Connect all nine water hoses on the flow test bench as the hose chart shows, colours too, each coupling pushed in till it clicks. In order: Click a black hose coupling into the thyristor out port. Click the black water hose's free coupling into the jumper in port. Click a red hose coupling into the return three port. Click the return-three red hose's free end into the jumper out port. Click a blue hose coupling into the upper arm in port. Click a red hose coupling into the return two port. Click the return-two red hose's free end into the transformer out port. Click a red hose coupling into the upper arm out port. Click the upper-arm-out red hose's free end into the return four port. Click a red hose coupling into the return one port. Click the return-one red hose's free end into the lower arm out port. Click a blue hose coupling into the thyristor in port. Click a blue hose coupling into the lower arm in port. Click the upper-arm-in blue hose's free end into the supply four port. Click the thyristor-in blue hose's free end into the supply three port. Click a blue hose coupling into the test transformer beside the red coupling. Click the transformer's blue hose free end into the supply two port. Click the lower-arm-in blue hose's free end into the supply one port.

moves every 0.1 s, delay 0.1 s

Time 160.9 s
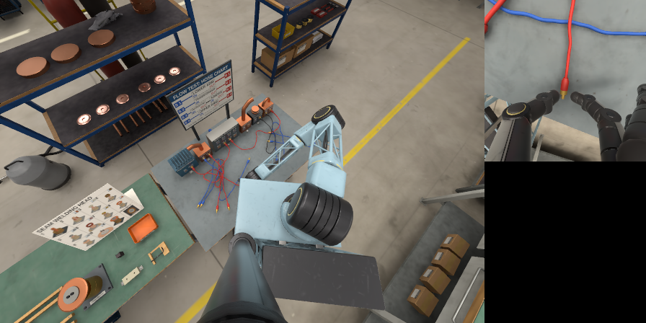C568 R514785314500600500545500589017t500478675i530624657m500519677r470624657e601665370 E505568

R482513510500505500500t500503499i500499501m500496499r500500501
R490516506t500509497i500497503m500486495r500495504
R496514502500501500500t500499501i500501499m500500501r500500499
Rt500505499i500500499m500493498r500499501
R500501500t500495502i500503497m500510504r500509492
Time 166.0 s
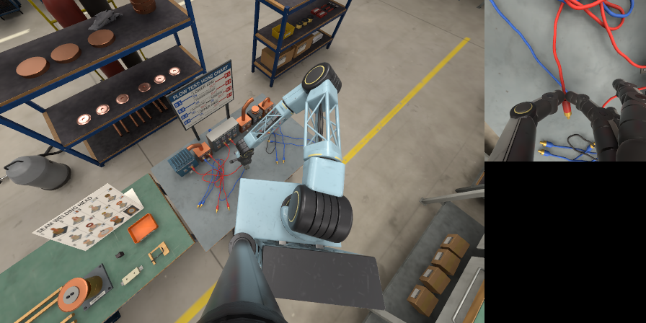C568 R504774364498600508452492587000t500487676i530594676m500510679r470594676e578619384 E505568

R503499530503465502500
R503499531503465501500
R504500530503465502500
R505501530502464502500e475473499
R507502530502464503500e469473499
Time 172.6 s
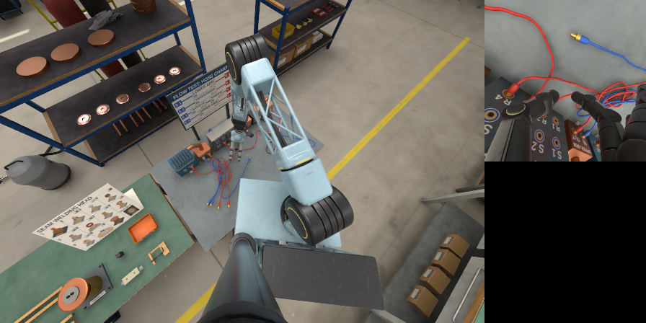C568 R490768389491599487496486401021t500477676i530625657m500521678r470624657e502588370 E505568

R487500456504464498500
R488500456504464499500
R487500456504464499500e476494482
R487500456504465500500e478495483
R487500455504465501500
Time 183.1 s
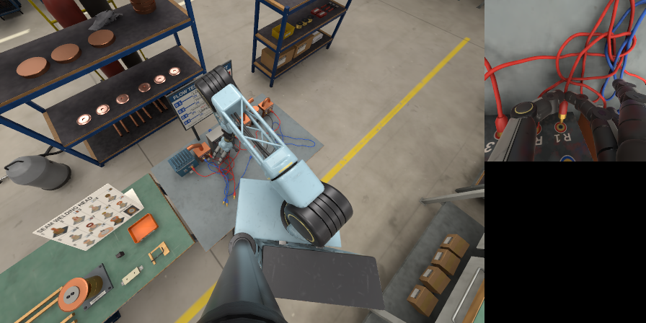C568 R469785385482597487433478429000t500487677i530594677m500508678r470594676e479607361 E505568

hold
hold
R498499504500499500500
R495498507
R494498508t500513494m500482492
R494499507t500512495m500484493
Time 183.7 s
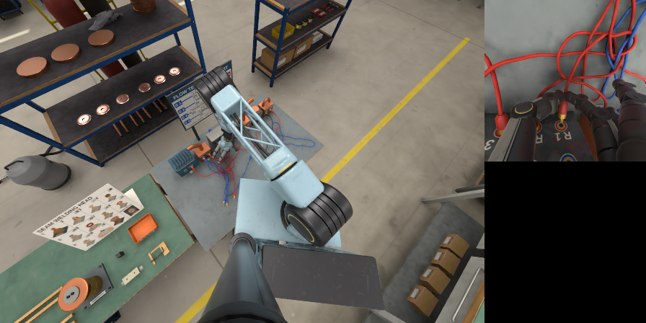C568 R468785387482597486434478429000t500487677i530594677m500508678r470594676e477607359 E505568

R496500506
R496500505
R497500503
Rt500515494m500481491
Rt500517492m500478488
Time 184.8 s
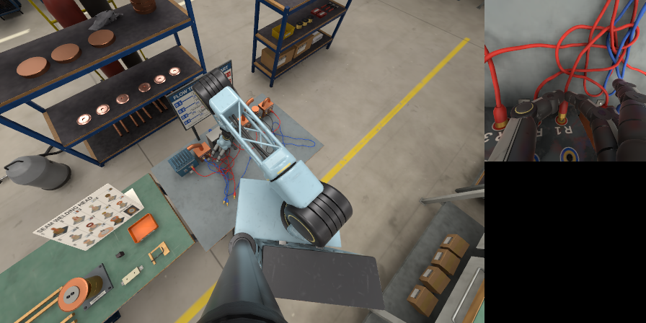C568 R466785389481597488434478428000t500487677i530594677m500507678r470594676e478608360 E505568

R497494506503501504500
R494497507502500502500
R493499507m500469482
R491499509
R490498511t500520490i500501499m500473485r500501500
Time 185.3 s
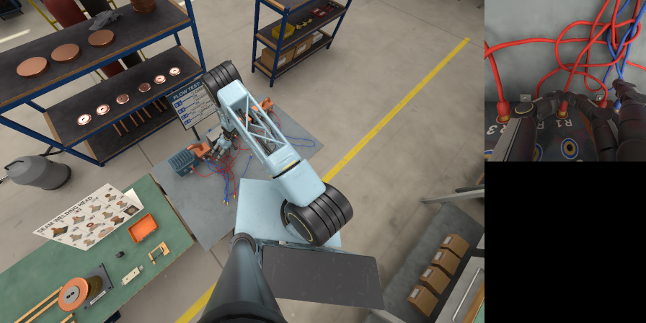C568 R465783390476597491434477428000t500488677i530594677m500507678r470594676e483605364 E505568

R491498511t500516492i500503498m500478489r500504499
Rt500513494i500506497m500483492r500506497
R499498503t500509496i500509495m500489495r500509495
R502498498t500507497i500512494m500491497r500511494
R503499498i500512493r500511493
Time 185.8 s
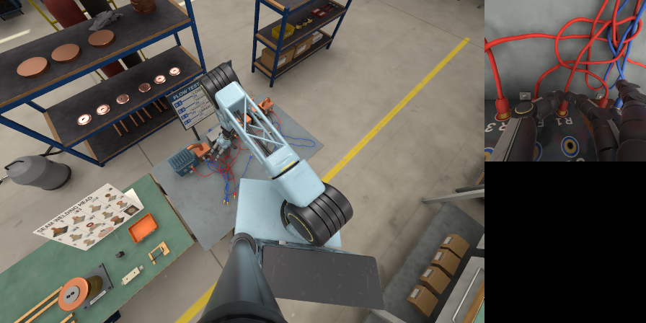C568 R464783391476597491434477428000t500487677i530600674m500508678r470600674e482605363 E505568

Ri500509494m500490496r500509494
Rt500508497m500489495
Rm500487494r500502499
Ri500501500
R500499500t500503498i500503498m500493496r500503498
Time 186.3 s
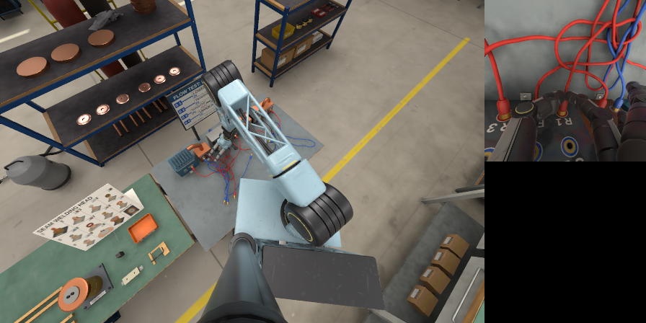C568 R465783390476597492434477428000t500489676i530613666m500509679r470613666e484604364 E505568

R500498500t500495499i500508494m500504498r500508494
R501498500t500489499i500510492m500511499r500511491
R501496500t500488500i500509493m500512500r500509493
R503488497t500492501
R505479491t500496500m500504500
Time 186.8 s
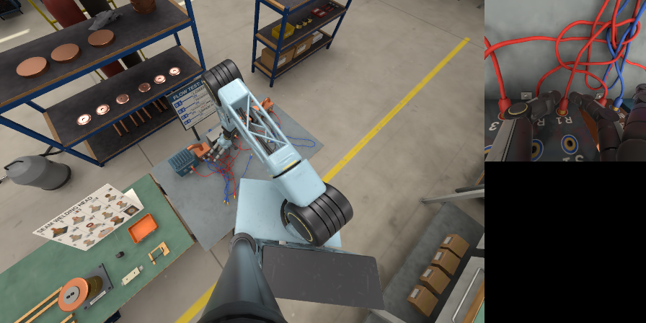C568 R465781390476597492434477428017t500479676i530624657m500519678r470624657e484604364 E505568

R510473475
R514472460
R513480455e525471506
R511490458e516484504
R510497460e495492494
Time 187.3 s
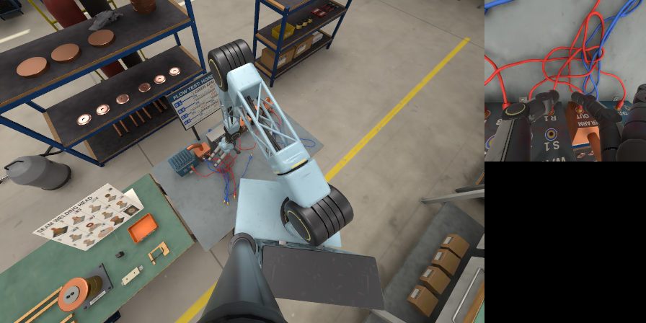C568 R470769373475597493434478428021t500477676i530625657m500521678r470625657e493587365 E505568

R509497457499501500500
R510499452499503500500
R511500450500505499500
R510501459500514499500
R507501469500525498500
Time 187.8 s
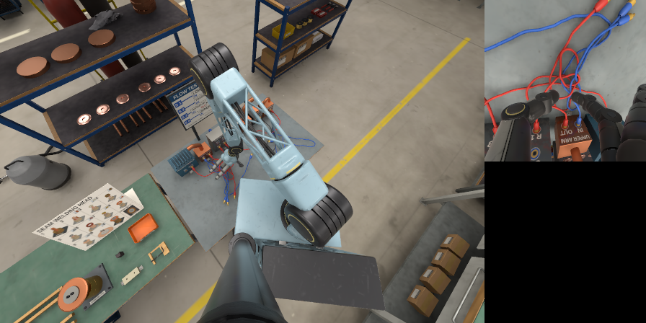C568 R476768350475597494427477435021t500477676i530625657m500521678r470625657e476587353 E505568

R506500477500533498500
R505500481500536497500
R504500482500536497500
R502500483499536498500
R502500483499536498500
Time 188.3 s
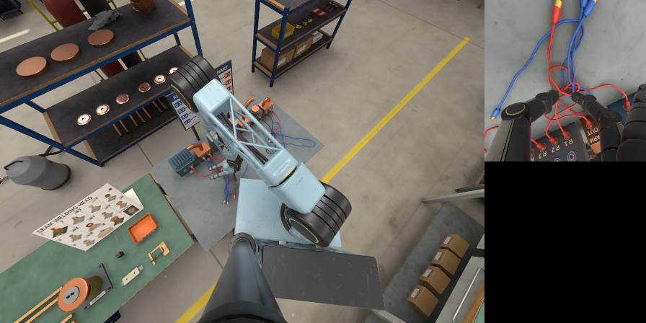C568 R478769341480598507403481484022t500477676i530625657m500521678r470625657e468588345 E505568

R503500483499536498500
R503500483499536498500
R503500483498536498500
R503500484498535499500
R503499484498535499500e496499495
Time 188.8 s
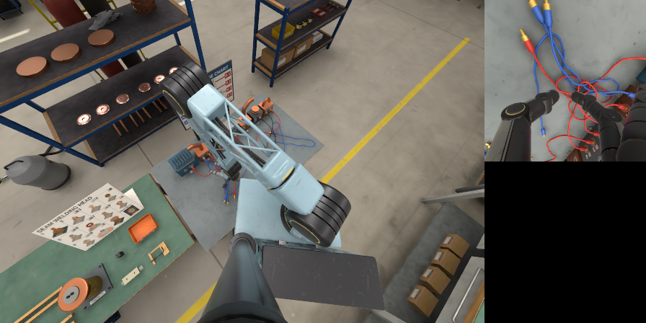C568 R480769333490598514413485547022t500477676i530625657m500521678r470625657e463588340 E505568

R503500483497536499500e498499497
R503500484497536499500
R504500485497536500500
R504500485497535500500
R505501484497535500500
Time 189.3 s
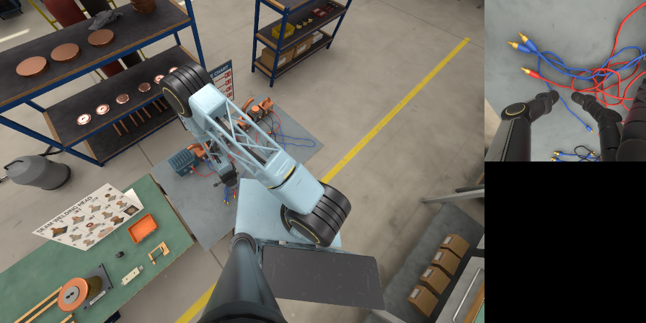C568 R482768324501599512466489593022t500477676i530625657m500521678r470625657e464588341 E505568

R503501484498535501500
R504501484498536501500
R505502484497536502500
R505502484497536502500
R505503485498536502500
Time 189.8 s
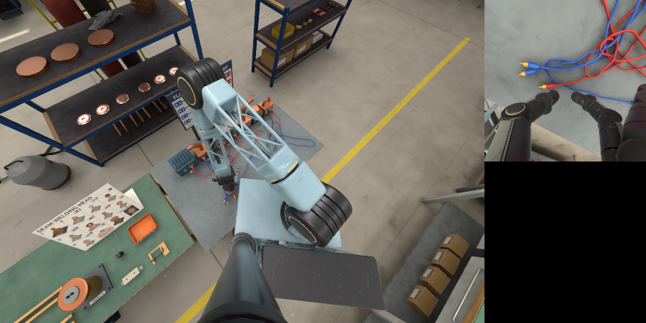C568 R483769316505600507523492597022t500477676i530625657m500521678r470625657e471591349 E505568

R504504485498536502500
R504505484498535503500
R504506486499535503500
R505507486499536503500
R505509486499536503500
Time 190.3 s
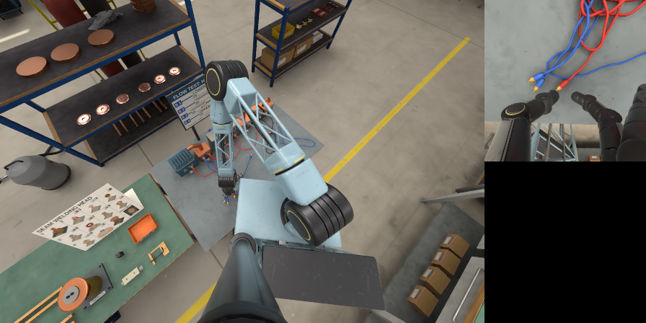C568 R485772308505600501577495563022t500477676i530625657m500521678r470625657e487602365 E505568

R504511487500536503500
R504514489500534503500
R503517491500532503500
R502521494501524502500
R501524497501514501500
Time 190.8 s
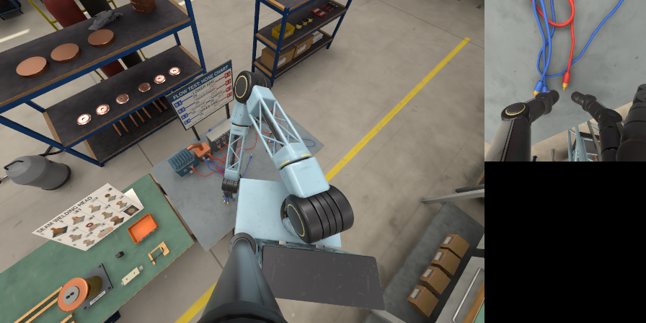C568 R487778303501600499600499507022t500477676i530625657m500521678r470625657e510624379 E505568

R500518499500506501500
R500508500500502501500
hold
hold
R500500499
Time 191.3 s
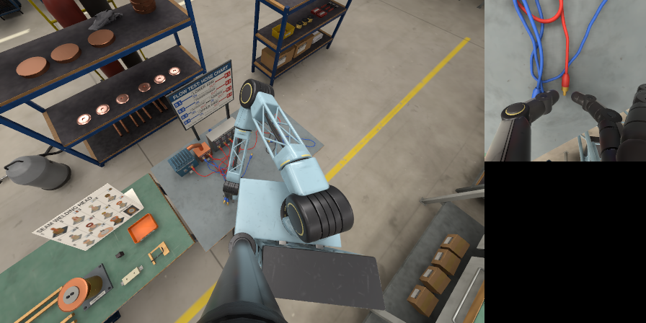C568 R487784302500600500600500499022t500477676i530625657m500521678r470625657e515634380 E505568

hold
R501501503t500502500m500498500
R502503512500502500500t500502499i500499500m500496499
R502507518500503499500t500499500m500501500
R502513515t500500501m500500501
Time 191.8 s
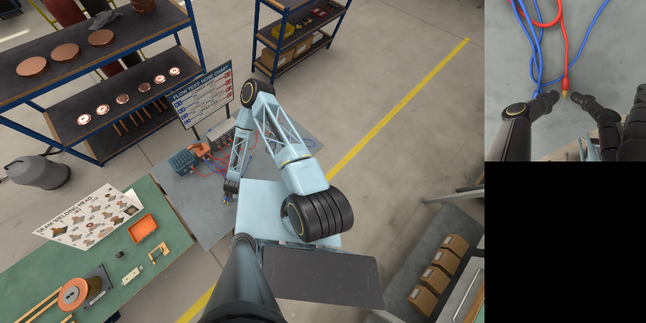C568 R487785305500600500600500497018t500478675i530624658m500519677r470625657e517634381 E505568

R503515507500500500500t500507498i500498502m500489496r500498502
R508510502500495500500t500516494i500496504m500476490r500494505
R513503501500491500500t500501500i500501499m500501501r500500499
R516500501500489500500t500496502r500502498
R517501500500489500500t500493503m500513505
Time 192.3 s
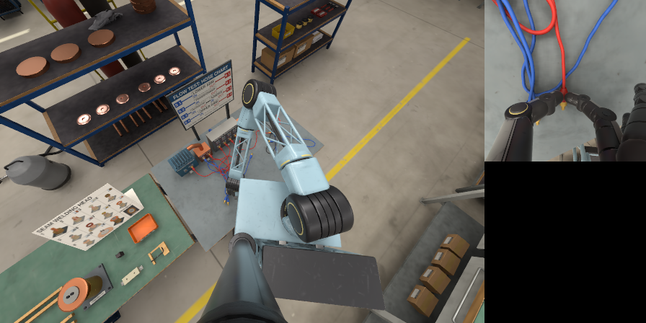C568 R492790309500600500600500506009t500482674i530623658m500514677r470623658e518634381 E505568

R517500500500489500500m500505502
R515500502500490500500i500501500m500501500
R509501508500491500500t500500501
R503503513500492500500t500501500
R500505514500493500500
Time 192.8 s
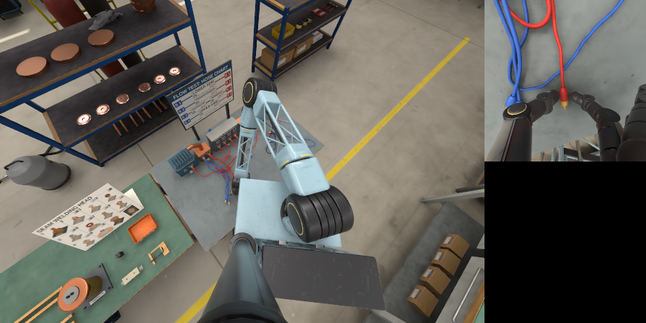C568 R497790310500600500597500522017t500478676i530626656m500519678r470625657e518632381 E505568

R501505511500495500500
R501503506500497500500
hold
hold
R500501504501500499500t500497500m500503500
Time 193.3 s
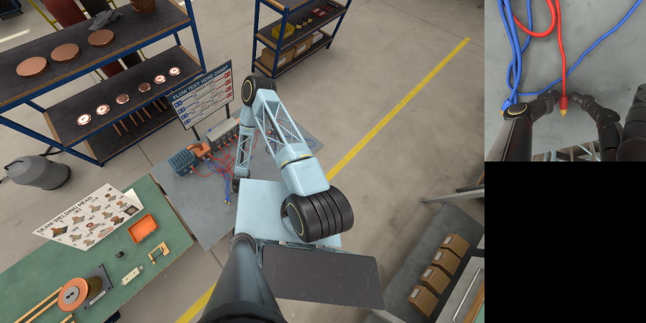C568 R498791314499600499596501529016t500479676i530625657m500519678r470625657e517630381 E505568

R500499507501499499500t500494500m500506500
R500500508500498499500t500493500m500505500
R501501507500497500500
R501501504500498500500t500499500
hold
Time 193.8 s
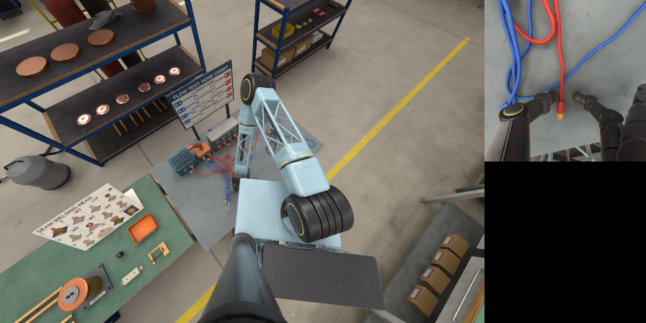C568 R498791317500600500595500532027t500473675i530625657m500524678r470625657e516627381 E505568

Rt500502500i500499501m500496499r500499501
Rt500507498i500496503m500489496r500494505
Rt500511497i500492507m500483494r500493506
R500500499t500516494i500493506m500477491r500492506
R499499498t500517493i500492506m500478490r500492506
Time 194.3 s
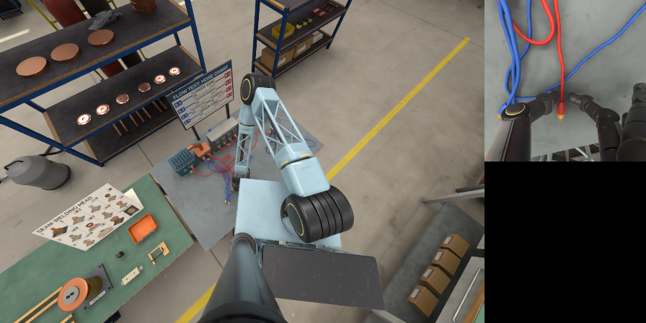C568 R498792317500600500595500532006t500481674i530620661m500511673r470619662e516627381 E505568

R499500498t500494503i500506494m500511506r500507494
R500501499t500499502i500507494m500502503r500507495
Rt500508498i500500499m500490497r500499500
R500501500t500517493i500492506m500475487r500492506
Rt500517493m500477488r500492506
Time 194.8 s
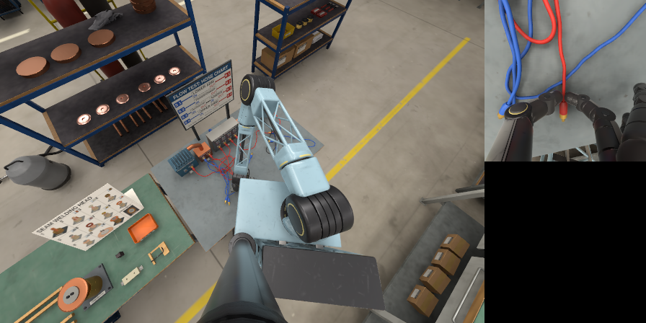C568 R497792317500600500595500532001t500484674i530617663m500508675r470616664e515628381 E505568

Ri500492505m500477488r500492505
Ri500492505r500492505
Rt500516493i500492505r500492505
Ri500492505m500477488r500492505
Ri500492504r500492505
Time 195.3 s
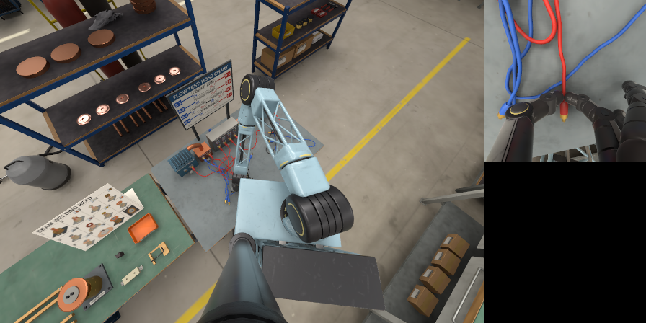C568 R497792317500600500595500532000t500485674i530606670m500508675r470606670e516628381 E505568

Rt500516493i500492504r500491504
R501499500i500493504m500477488r500494503
R500493501r500495502
R499486502t500516493i500497502m500476487
R499481503t500517493i500498501
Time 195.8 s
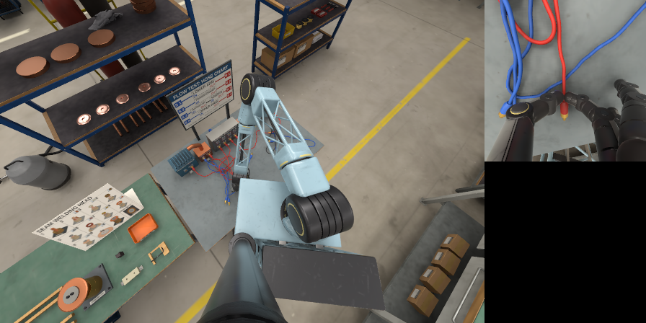C568 R497790317500600500595500532000t500485674i530596676m500507675r470595676e516627381 E505568

R499480503
R499481503
R499484503m500475487
R500490502t500517492
hold
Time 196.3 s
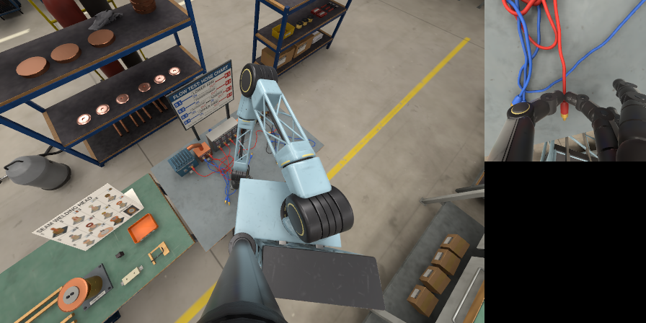C568 R497781319500600500595500532000t500486674i530595676m500507676r470595676e516616381 E505568

Rm500475486
hold
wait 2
R506499510e504492501
R514498522500499500500
R522497534500492499500
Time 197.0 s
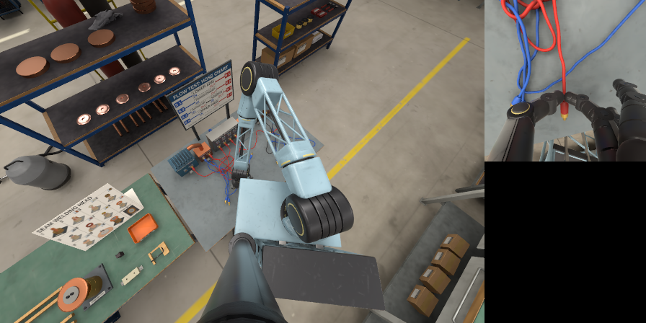C568 R500780323500600500594500533000t500486674i530595676m500507676r470595676e518612381 E505568

R525497539500483499500
R523497539501473498500
R520497535501467497500
R517497533501464497500
R516498533501464498500
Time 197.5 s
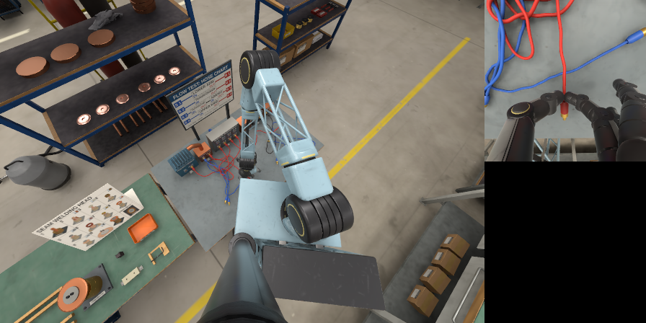C568 R510779339502600501574497568000t500486674i530595676m500507676r470595676e515602379 E505568

R517498532502464498500
R516498533502465498500
R514498534503465498500
R513499534503464498500
R512499535503464498500
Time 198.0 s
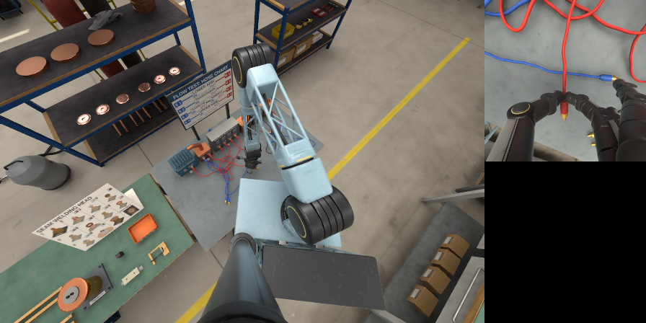C568 R518778358502600507511493599000t500486674i530595676m500507676r470595676e508596375 E505568

R512499534503465499500
R511499535503465500500
R512499535503464500500
R511499536503464500500
R511499535502465500500t500517492
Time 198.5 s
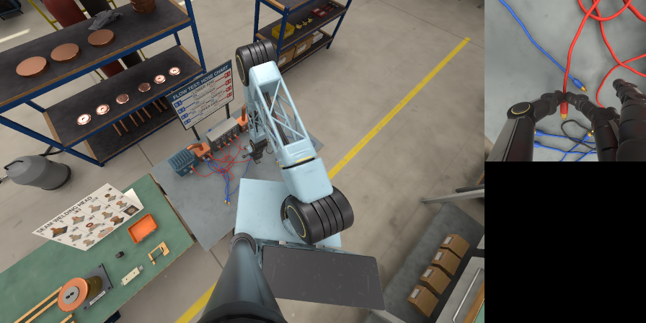C568 R523778375497599511455489588000t500486674i530595676m500507676r470595676e511594376 E505568

R510499536502465501500e529499509
R511499536502465501500e536499510
R510500534502465502500e545499511
R510500533502466502500e555499511
R508499527501473502500e555501509
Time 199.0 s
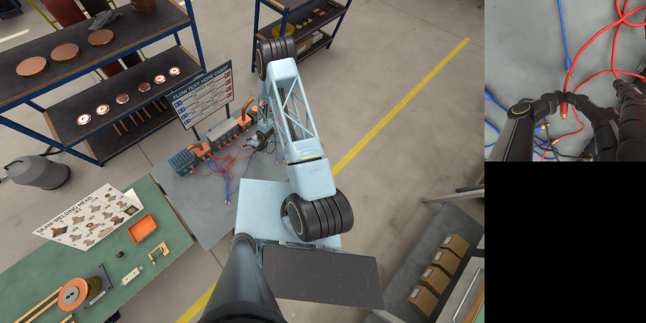C568 R529778394488599510409485538000t500486674i530595676m500507676r470595676e533594381 E505568

R506499520500481502500e549500506
R504499515500485502500
R504500514501486501500
R505500514501486501500
R504500513500486501500
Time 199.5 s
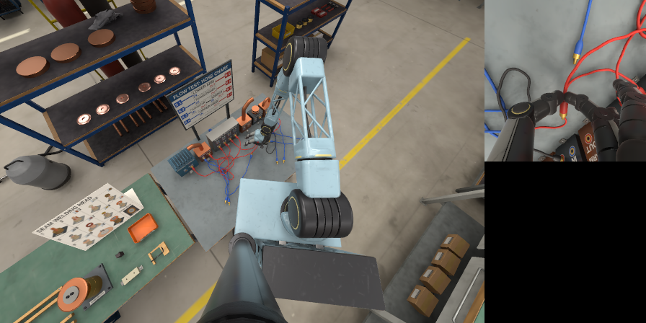C568 R531778403484598506402483509000t500486674i530595676m500506675r470595676e557596384 E505568

R504499514500487501500
R504499514500488502500e569522494
R503500513500488502500t500517492e559521492
R502500512500488502500e548523492
R503501514500486501500e543526491
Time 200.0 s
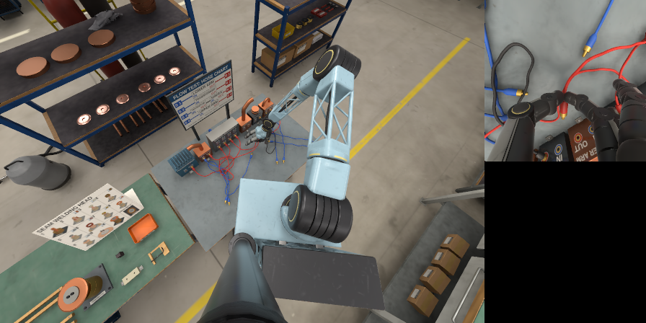C568 R532778410481598502403481486000t500486674i530595676m500506675r470595676e588606381 E505568

R503501520500481502500e544532489
R503501524500477502500e542539488
R502502529500475502500e533542489
R499506536500475502500
R494508538500479502500m500475486
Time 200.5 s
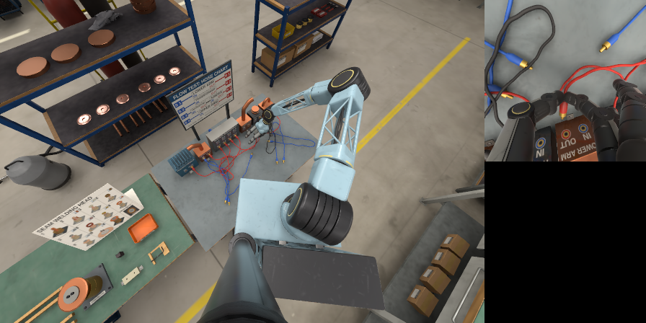C568 R533779421479598494414479454000t500487674i530595676m500506675r470595676e603621377 E505568

R489510532500488501500
R487509522t500517492
R492505511501499500500
hold
R501500500
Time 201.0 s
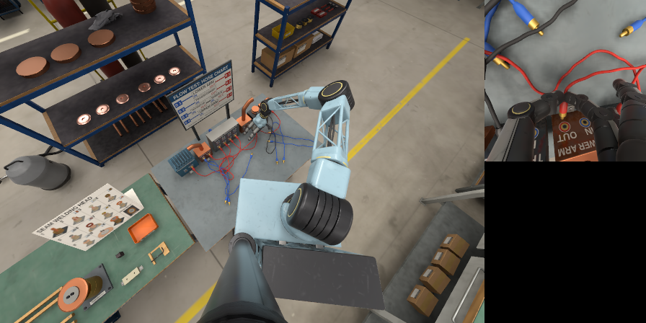C568 R530783433479597490422477441000t500487674i530595676m500506675r470595676e600636377 E505568

hold
hold
hold
hold
R499499502501497501500
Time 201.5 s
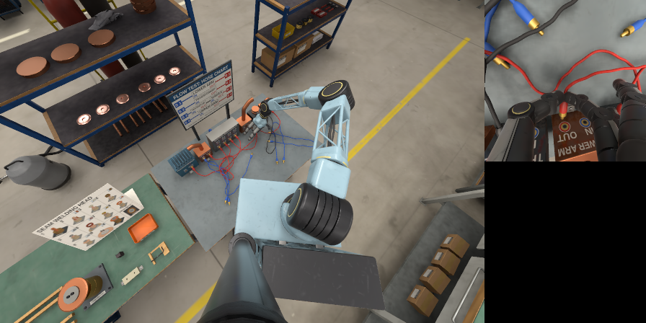C568 R529783433479597491422478441000t500487674i530595676m500506675r470595676e600636377 E505568

R498499505503495502500
R497499506503494503500
R497499506503494502500
R496500505502496502500
R495500505
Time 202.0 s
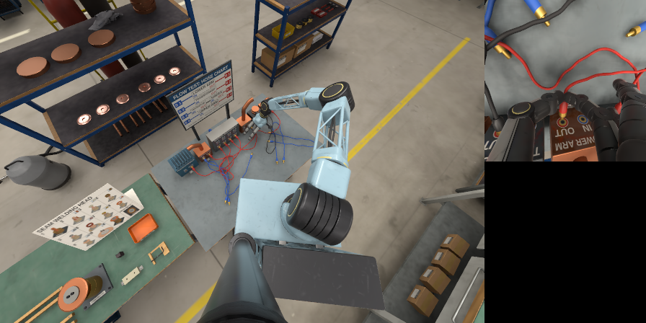C568 R528783436476597493429478433000t500487674i530595676m500506675r470595676e601638377 E505568

R496500505
R496499507
R496500506
R496500505
R498499503
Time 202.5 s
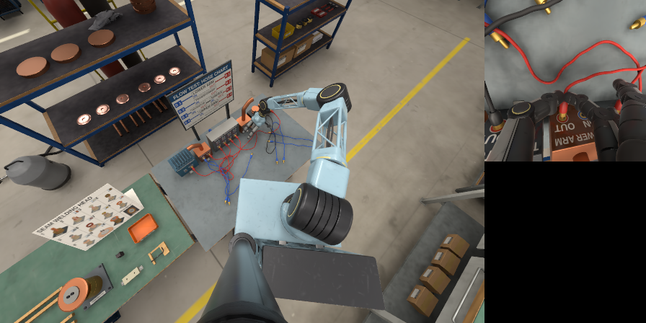C568 R526783438476597493429477433000t500487674i530595676m500506675r470595676e599639377 E505568

hold
R499499502
hold
hold
R498498503
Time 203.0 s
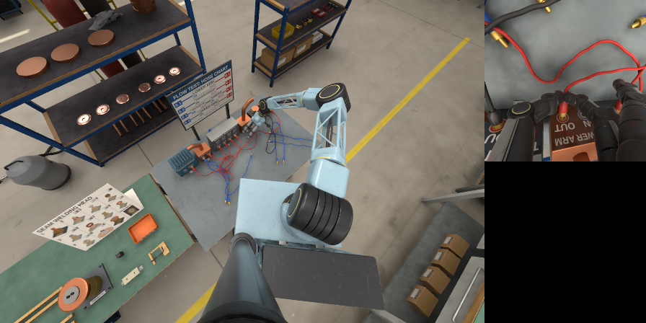C568 R525783438476597493429477434000t500487674i530595676m500506675r470595676e599639378 E505568

hold
R497498504
R495498506
R493498509
R490498511t500516493m500477488
